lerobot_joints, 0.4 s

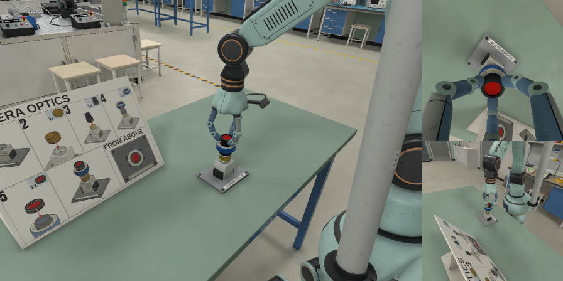R joints -39 7 116 -8 49 -75, 304 247 145, 0 1 -100, -47 88 1, 32, tips 0 -24 147, 21 12 146, -21 12 146. Torso joints 219. Base. Camera -250 598 551, 74 -40 -54, -45 -89 5
{"j1.pos": -38.5, "j2.pos": 6.9, "j3.pos": 116.0, "j4.pos": -7.8, "j5.pos": 49.2, "j6.pos": -74.9, "grip.pos": 23, "thumb_x.pos": 0.0, "thumb_y.pos": -24.0, "thumb_z.pos": 146.6, "index_x.pos": 20.8, "index_y.pos": 12.5, "index_z.pos": 145.9, "middle_x.pos": -21.0, "middle_y.pos": 11.7, "middle_z.pos": 146.4, "t1.pos": 218.7, "forward.pos": 0.0, "left.pos": 0.0, "turn_left.pos": 0.0}

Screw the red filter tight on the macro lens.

{"j1.pos": -38.6, "j2.pos": 6.5, "j3.pos": 116.4, "j4.pos": -7.8, "j5.pos": 48.8, "j6.pos": -23.9, "grip.pos": 12, "thumb_x.pos": 0.0, "thumb_y.pos": -12.4, "thumb_z.pos": 142.0, "index_x.pos": 8.3, "index_y.pos": 4.5, "index_z.pos": 140.3, "middle_x.pos": -7.3, "middle_y.pos": 3.4, "middle_z.pos": 139.8, "t1.pos": 218.7, "forward.pos": -0.3, "left.pos": 0.1, "turn_left.pos": 0.0}
